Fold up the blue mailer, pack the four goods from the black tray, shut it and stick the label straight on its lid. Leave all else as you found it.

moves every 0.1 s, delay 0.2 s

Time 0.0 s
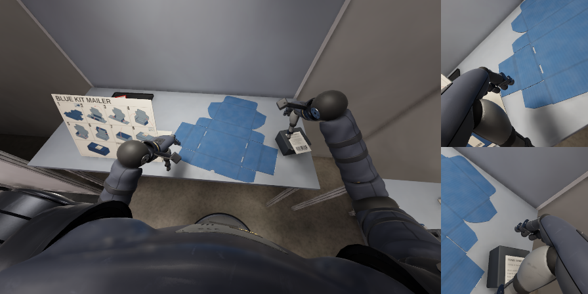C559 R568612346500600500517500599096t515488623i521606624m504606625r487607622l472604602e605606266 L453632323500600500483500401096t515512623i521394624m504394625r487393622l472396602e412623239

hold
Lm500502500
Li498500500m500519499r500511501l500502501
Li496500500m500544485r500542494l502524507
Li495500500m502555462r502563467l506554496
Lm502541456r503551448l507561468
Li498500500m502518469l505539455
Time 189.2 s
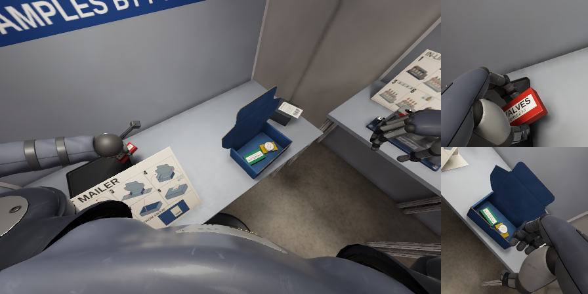C559 R605578295500600500423500564040t515519624i521574625m504574625r488575622l473577609e634534204 L402637331498600507582506443037t515482624i524429626m506430625r490457556l478459551e367553270

L549480510493510495500e514503532
L549479508492511494500e516497533
L549479506492511494500e517497532
L549479503492512493500
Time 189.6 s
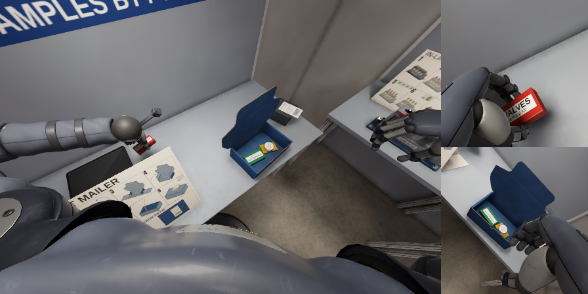C559 R605578295500600500423500564040t515519624i521574625m504574625r488575622l473577609e634534204 L423629336504600497574495432037t515482624i524429626m506430625r490457556l478459551e372556284

L549479499492512492500
L549479496493511492500
L549481493495510493500
L550482491496509493500e524496528
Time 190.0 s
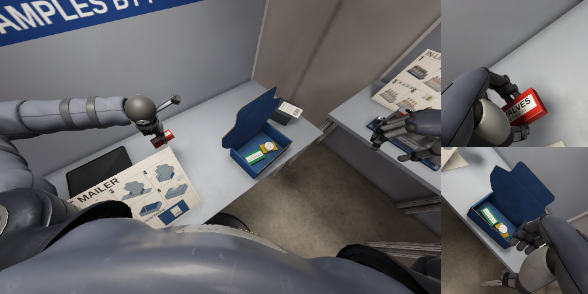C559 R605578295500600500423500564040t515519624i521574625m504574625r488575622l473577609e634534204 L448619336513598482557478421037t515482624i524429626m506430625r490457556l478459551e382554300

L550482489496508493500e527494528
L549484487497507494500
L549486485498505495500
L550487484499505495500
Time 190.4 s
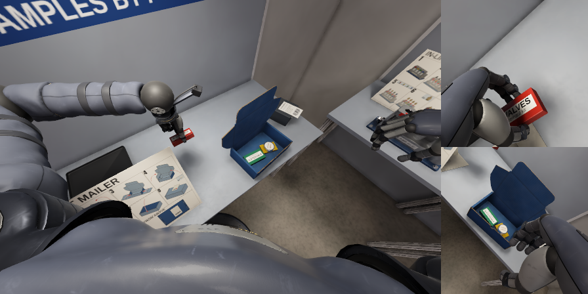C559 R605578295500600500423500564040t515519624i521574625m504574625r488575622l473577609e634534204 L470611332520595474544468416037t515482624i524429626m506430625r490457556l478459551e393553312

L551489484500504496500e542499527
Re500500500 L551491485500503497500e548497526
L552495485501502498500e552499524
Re500502500 L552498486502501499500e557501520
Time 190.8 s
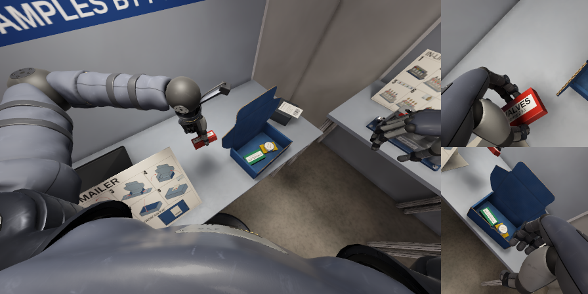C559 R605578295500600500423500564040t515519624i521574625m504574625r488575622l473577609e634534204 L489606325523593472537465414037t515482624i524429626m506430625r490457556l478459551e407554322

L553502490503500500500e561503515
L552509494503498502500e563505510
L549519499504495504500e562507505
L545525506505493506500
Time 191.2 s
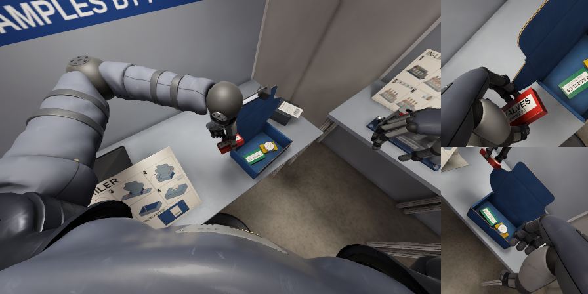C559 R605578295500600500423500564040t515519624i521574625m504574625r488575622l473577609e634534204 L515606320523594475535467412037t515482624i524429626m506430625r490457556l478459551e439554331

L539532513506492507500
L533537518506491508500
L527540522507489509500e543529486
L522543524507488509500e538540481
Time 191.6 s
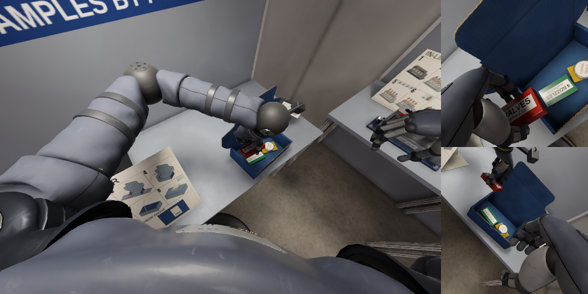C559 R605578295500600500423500564040t515519624i521574625m504574625r488575622l473577609e634534204 L532616322517597482545476414037t515482624i524429626m506430625r490457556l478459551e458557330

L517546524507488509500e536543476
L512546521508488508500e533543472
L506545513506491506500e522538474
L501542505503496503500e511532479
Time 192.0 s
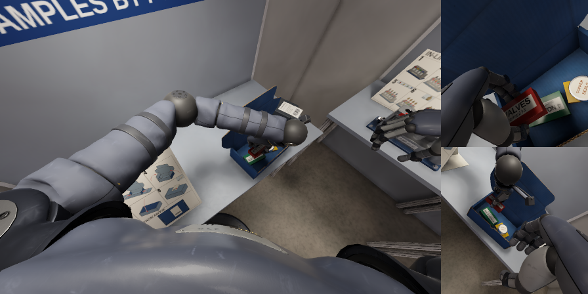C559 R605578295500600500423500564040t515519624i521574625m504574625r488575622l473577609e634534204 L542635332505600494562492422037t515482624i524429626m506430625r490457556l478459551e477572322

L498535502e503526484
L498526500
L498514500
hold
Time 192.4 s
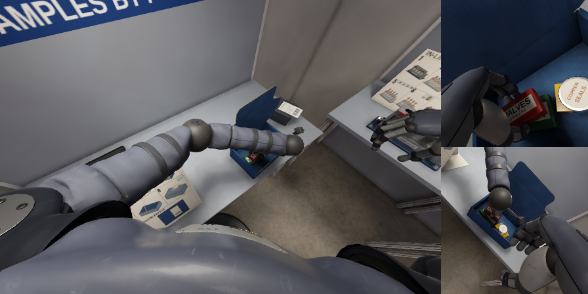C559 R605578295500600500423500564040t515519624i521574625m504574625r488575622l473577609e634534204 L544653336500600499568500427037t515482624i524429626m506430625r490457556l478459551e483586312

hold
hold
Lt501491499i499504499m500505498
Lt500497500i500501500m500502500
Lt500501500i500499500m500499500
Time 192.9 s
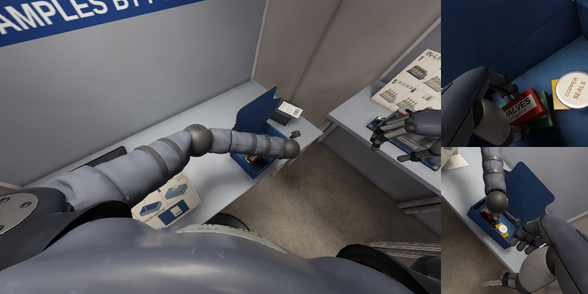C559 R605578295500600500423500564040t515519624i521574625m504574625r488575622l473577609e634534204 L544656336500600500568500427037t515482624i524429626m506430625r490457556l478459551e484588311

Lt500502500i500498500m500498500
Lt500503500i500496500m500497500
Lt500504500i500496500m500496500
Lt500505500i500492500m500492500r500502504l500501504
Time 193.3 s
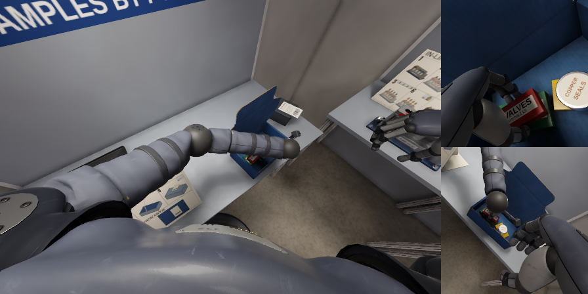C559 R605578295500600500423500564040t515519624i521574625m504574625r488575622l473577609e634534204 L544656336500600500568500427041t515484625i524428626m506428626r490457556l478459551e484588311

Lt500501500i500494500l500501503
Lr500502507l501502506
Lr500501504l500501503
Lr500500504l500500503
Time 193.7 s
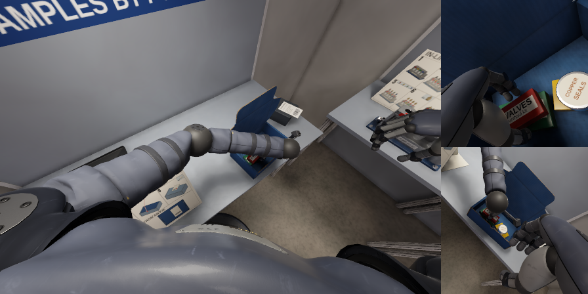C559 R605578295500600500423500564040t515519624i521574625m504574625r488575622l473577609e634534204 L544656336500600500568500427053t514488625i524420626m506420626r490459559l478460554e484588311

L500499500r500500502l500500502
Lr500500502
L500496500r500500502l501500502
L500490500
L499477500r500501501l500500501
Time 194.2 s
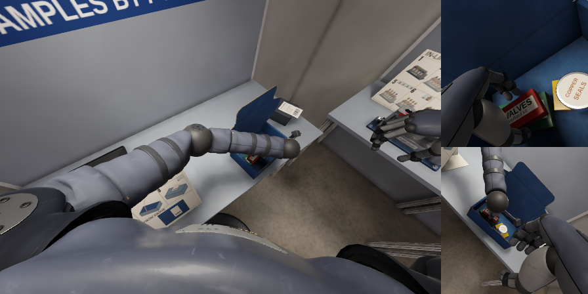C559 R605578295500600500423500564040t515519624i521574625m504574625r488575622l473577609e634534204 L544656336500600500568500427052t514487625i524420626m506420626r490459564l478461558e484588311

L501465500
L505463501501505497500
L511467502502510494500
L517474504503514493500e494484511
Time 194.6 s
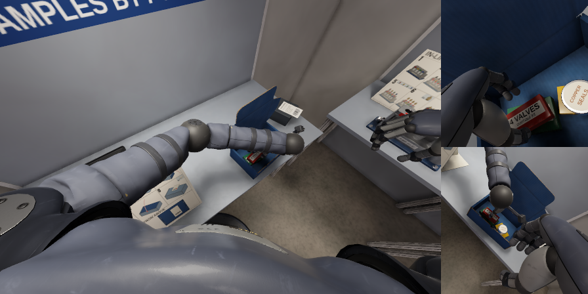C559 R605578295500600500423500564040t515519624i521574625m504574625r488575622l473577609e634534204 L544647336500600500568500427052t514487625i524420626m506420626r490460566l478461559e482585314

L522478504503516493500e498484509
L523479504504516493500e499486507
L523475504505517494500
L519467503506517497500
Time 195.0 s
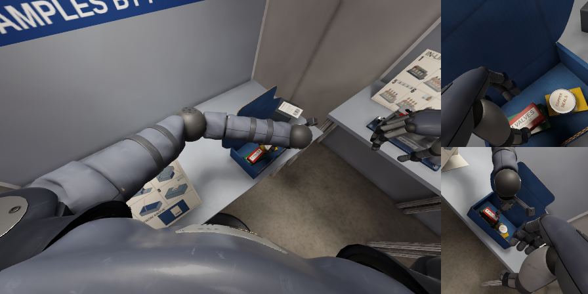C559 R605578295500600500423500564040t515519624i521574625m504574625r488575622l473577609e634534204 L551634338510599503552497415052t514487625i524420626m506420626r490460566l478461559e480578318

L513458501506517500500
L504452500506516502500e494470511
L495450499506515504500e488466513
L485450500507514504500
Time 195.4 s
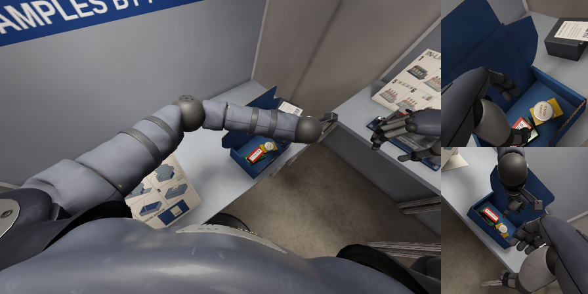C559 R605578295500600500423500564040t515519624i521574625m504574625r488575622l473577609e634534204 L560617339516598508526503403052t514487625i524420626m506420626r490460566l478461559e478567323

L476453500508514502500
L468459501509515501500
L461464502510514501500e454477512
L456470503509511502500e451478509
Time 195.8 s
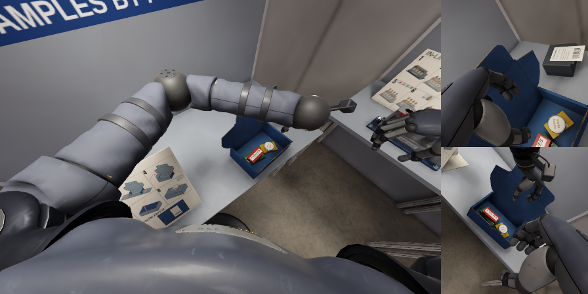C559 R605578295500600500423500564040t515519624i521574625m504574625r488575622l473577609e634534204 L554598339514598515507514401052t514487625i524420626m506420626r490460566l478461559e471557328

L454476503509508504500e452480505
L452482503509505505500e455483501
L453486502508502506500e458487499
L459490502506500506500e467489497
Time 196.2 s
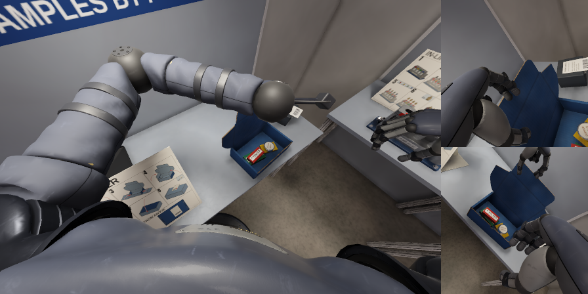C559 R605577295500600500423500564040t515519624i521574625m504574625r488575622l473577609e634534204 L536584341514595527489528405052t514487625i524420626m506420626r490460566l478461559e450547332

L469493502505499505500
L483496501
hold
L501500500500500501500
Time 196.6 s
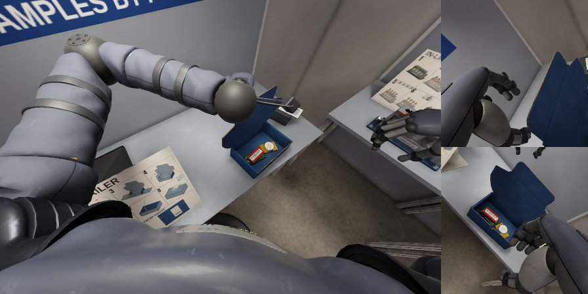C559 R605577295500600500423500564040t515519624i521574625m504574625r488575622l473577609e635534204 L518579342508593536485537408052t514487625i524420626m506420626r490460566l478461559e435543331

hold
L499500500 B500500499
R499500500 B500500495
B500500487
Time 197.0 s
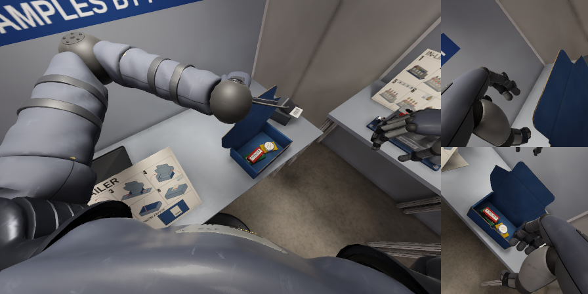C559 R605577295500600500423500564040t515519624i521574625m504574625r488575622l473577609e634534204 L517579342506593537484538409052t514487625i524420626m506420626r490460566l478461559e434542331

R500500500 B500500478
L502500499 B500500469
B500500460
R501500499 B500500452
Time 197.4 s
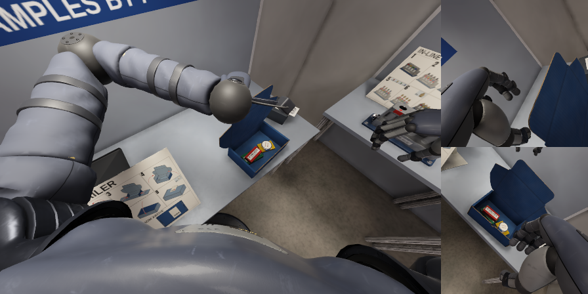C559 R605577295500600500423500564040t515519624i521574625m504574625r488575622l473577609e635534204 L516579342506593537485537409052t514487625i524420626m506420626r490460566l478461559e434542330

B500500446
L500500500 B500500440
R500500499 L501500500 B500500434
B500500429
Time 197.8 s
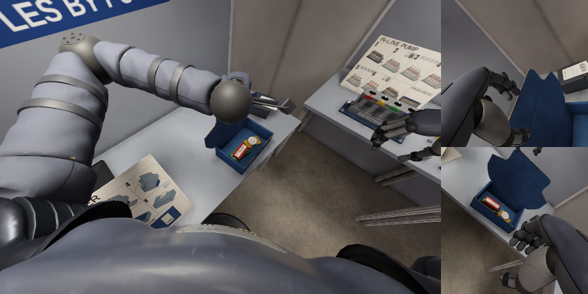C559 R605578295500600500423500564040t515519624i521574625m504574625r488575622l473577609e634534204 L517579342506593537485537409052t514487625i524420626m506420626r490460566l478461559e434542330

B500500425
R500499499 B500500422
R500499499 B500500419
B500500418
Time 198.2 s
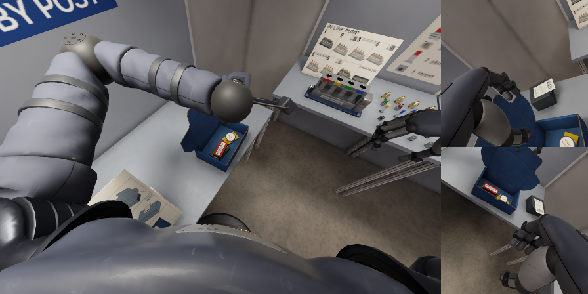C559 R605578295500600500423500564040t515519624i521574625m504574625r488575622l473577609e633534200 L517579342506593537484537409052t514487625i524420626m506420626r490460566l478461559e438542332

B500500418
B500500419
B500500421
B500500425
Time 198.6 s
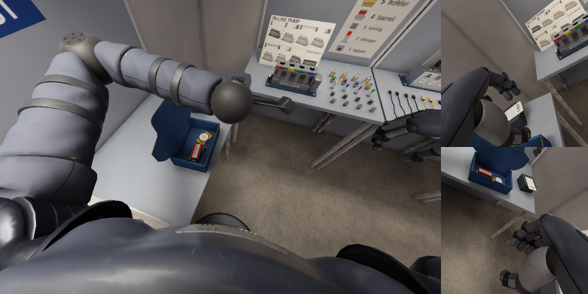C559 R605577295500600500423500564040t515519624i521574625m504574625r488575622l473577609e634534204 L517579342506593537484537409052t514487625i524420626m506420626r490460566l478461559e434542331

B500500429
B500500433
B500500439
B500500446
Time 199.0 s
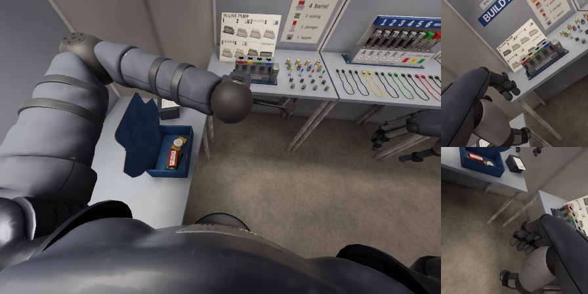C559 R605577295500600500423500564040t515519624i521574625m504574625r488575622l473577609e634534204 L517579342506593537484537409052t514487625i524420626m506420626r490460566l478461559e434542331

B500500453
R499500501 B500500460
L498500500 B500500469
B500500478
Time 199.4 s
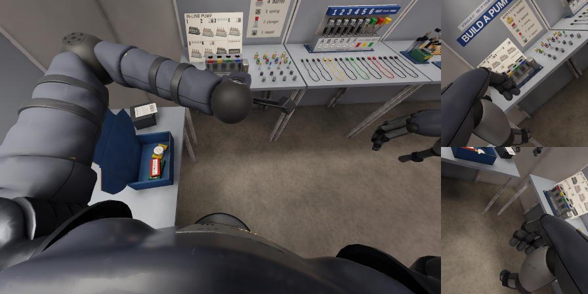C559 R605577295500600500423500564040t515519624i521574625m504574625r488575622l473577609e634534204 L517579342506593537485537409052t514487625i524420626m506420626r490460566l478461559e434542331

B500500486
R498500501
L499500500
hold
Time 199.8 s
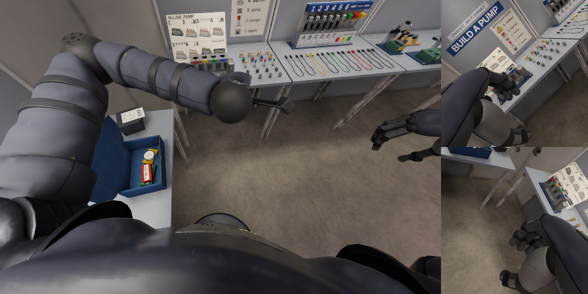C559 R605578295500600500423500564040t515519624i521574625m504574625r488575622l473577609e634534204 L517579342506593537485538409052t514487625i524420626m506420626r490460566l478461559e434542331

hold
hold
hold
B502500500
